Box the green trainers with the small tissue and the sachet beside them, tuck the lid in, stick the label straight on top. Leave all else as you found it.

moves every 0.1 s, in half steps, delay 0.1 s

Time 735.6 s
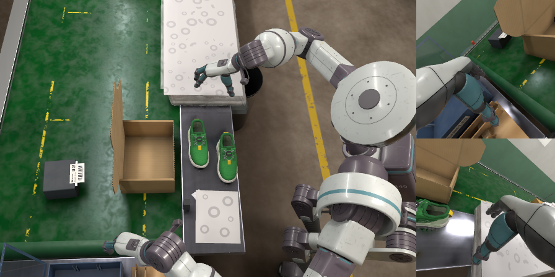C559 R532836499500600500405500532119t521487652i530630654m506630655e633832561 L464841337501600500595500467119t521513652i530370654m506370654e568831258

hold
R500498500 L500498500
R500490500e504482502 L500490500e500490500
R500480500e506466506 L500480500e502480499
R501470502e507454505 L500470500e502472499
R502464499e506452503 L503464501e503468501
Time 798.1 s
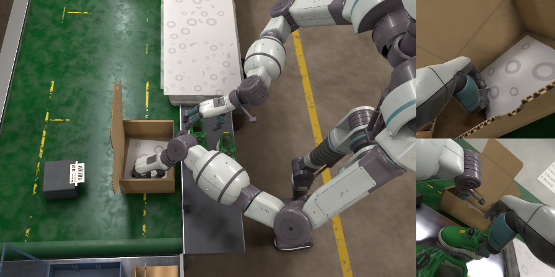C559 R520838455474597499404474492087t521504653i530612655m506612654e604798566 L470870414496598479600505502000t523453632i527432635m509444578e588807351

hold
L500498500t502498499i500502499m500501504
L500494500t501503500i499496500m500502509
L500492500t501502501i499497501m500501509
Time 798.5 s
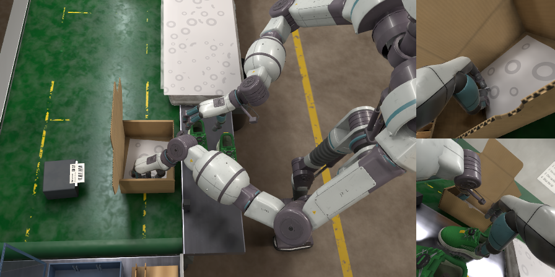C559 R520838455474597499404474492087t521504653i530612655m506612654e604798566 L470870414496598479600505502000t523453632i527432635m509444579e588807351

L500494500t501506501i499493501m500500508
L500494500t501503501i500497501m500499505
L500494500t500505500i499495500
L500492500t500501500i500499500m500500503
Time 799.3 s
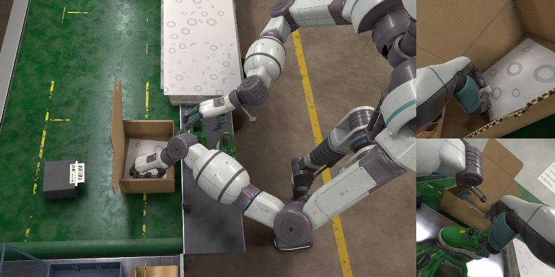C559 R520838455474597499404474492087t521504653i530612655m506612654e604798566 L470867414496598479600505502006t524460633i527423636m509446593e587806350

L500484500t500504500i499496500
L501472502t500507501i499494500
L501456506t500510501i499491500
L502442508t500510500i499490499e487484489
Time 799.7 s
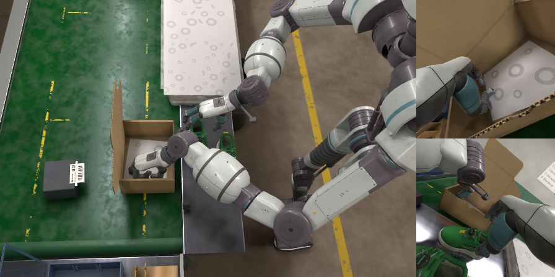C559 R520838455474597499404474492087t521504653i530612655m506612654e604798566 L470864414496598479600505502012t524464633i526419636m509446593e587805350

L503428505t499511503i498490503e485480486
L504422502t498511509i498490508e485480486
L506416503t496511514i497493512e484480488
L507414500t498507512i498493512e483478487
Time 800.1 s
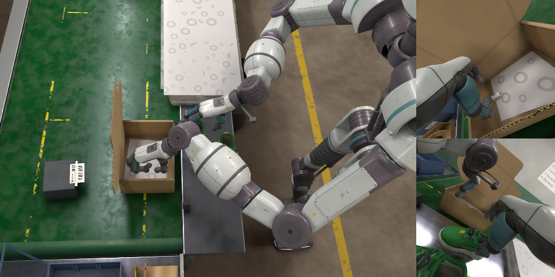C559 R520838455474597499404474492087t521504653i530612655m506612654e604798566 L471850415495598479600505502032t523478637i524406639m509446593e585802347

L506426499t498503507
L503446498t499504503i500497503
L502472499t499501501i500499501
L500490500t501501500
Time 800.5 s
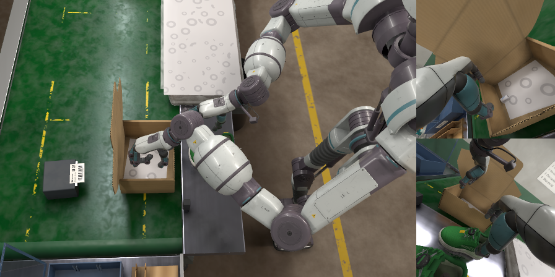C559 R521838455474597499404474492087t521504653i530612655m506612654e604798566 L472835415495598479600505502044t520486650i522398651m509446593e582798345

Lt502498499
Lt501499500
Lt499500500
Lt498500500
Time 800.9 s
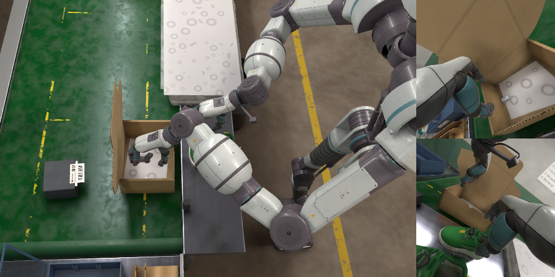C559 R520838455474597499404474492087t521504653i530612655m506612654e604798566 L472834415496598479600505502044t521485650i521398651m509446593e581798345

R497508499 L507496492501500502500
R493524500 L519486473505500504500t499500500
R493544500 L534476448510500506500
R490558499e509512492 L550464422514500508500e560496409
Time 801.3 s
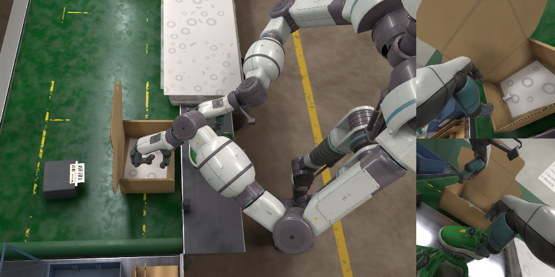C559 R519841456474597498404474492087t521504653i530612655m506612654e604799566 L475832411494598481600506502044t519485650i521398651m509446593e584798342

R492562498e508514490 L558458408515500510500t500501500e575490394
R492556498e508514490 L562456404515502510500e583484392
R496550500e511514491 L562460408516502507500e586480397
R496542500t500504500i500498500m500498500e509512492 L558458413516502507500e586470401
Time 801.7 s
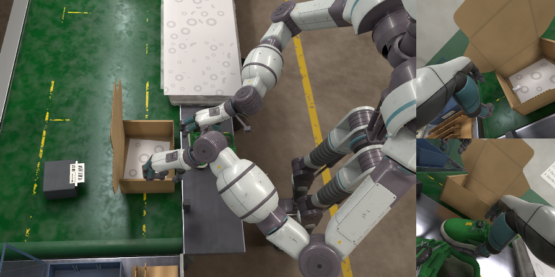C559 R518853455474597499404474492087t521504653i530612655m506612654e606801564 L486824393487599492599513502044t519486650i521398651m509446593e598797322

R498530501t500501500i500499500m500499500e506508494 L546466429513500506500
R500516500t500504500i500496500m500495500e502504496 L529480455507500505500
Rt500504500i500496500m500495500e502500499 L512492481
Ri500496500m500495500 L501496495
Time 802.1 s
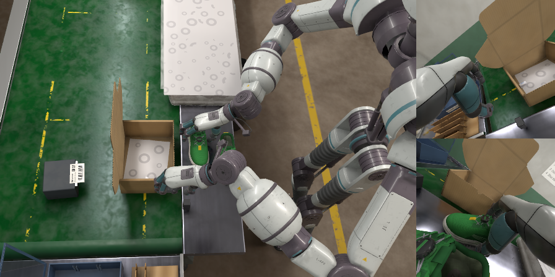C559 R518859455474597499404474492081t522507653i530609655m506609654e607803563 L495817381482598499598518503045t519486650i521398651m509446593e613792306

R497500502500502500500t500504500i500496500m500497500
Rt500504500
Rt499500500i500499500
Rt500499500i500497500m500496500
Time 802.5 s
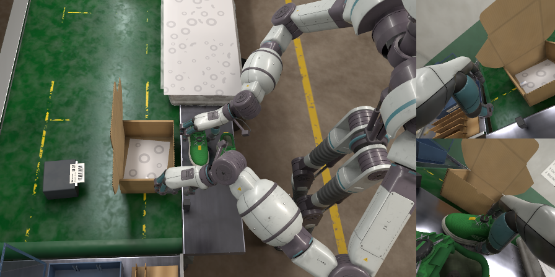C559 R517859455474597499404474493073t521511653i530605655m506605654e607803562 L495817381483598499598517503045t519486650i521398651m509446593e614791305

Ri500495500m500495500
Rm500495500
Rt500501500i501500500m499500500
Rt500507500i500497500m500499500
Rt500501500i500499500m500498500
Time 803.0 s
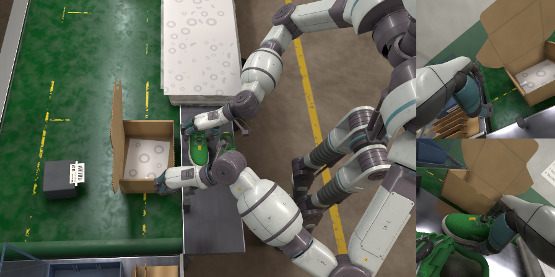C559 R517859455474597499404474493069t521510653i530601655m506600655e607803562 L495817381483598499598517503045t519486650i521398651m509446593e614791305

Ri500499500m500499500
Rt500505500i500496500m500497500
Rt501512499i500493499m500496499
Rt501516499i500490499m500495499
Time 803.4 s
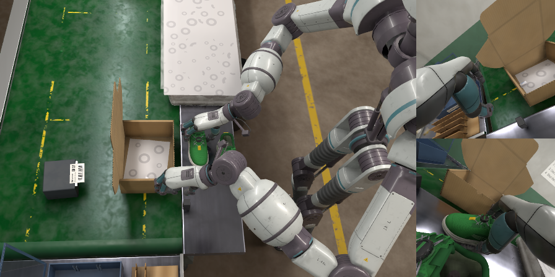C559 R517858455474597499404474493065t521513653i530599655m506599655e607803562 L495817381483598499598517503045t519486650i521398651m509446593e614791305

Rt500501500i500502500m500501500
Rt500504500i500497500m500499500
Rt500509499i500493499m500497499
Rt501515498i500489499m500494499
hold
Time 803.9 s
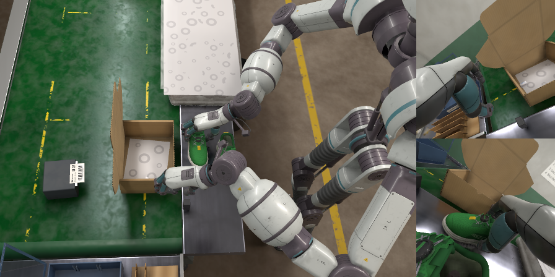C559 R517859455474597499404474493058t521517653i530596654m506597654e607803562 L495817381483598499598517503045t519486650i521398651m509446593e614791305

Ri500490499
hold
Rt501515498m500495499
hold
R502496499
R502490499
R500474500
R500456500
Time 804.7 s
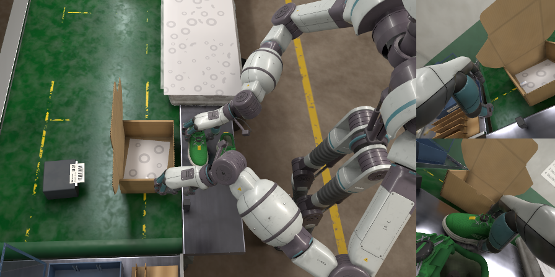C559 R517857455474597499404474493057t521518653i530596655m506596654e607803562 L495817381483598499598517503045t519486650i521398651m509446593e614791305

R500448500e485484511
R501456502
R500472500
hold
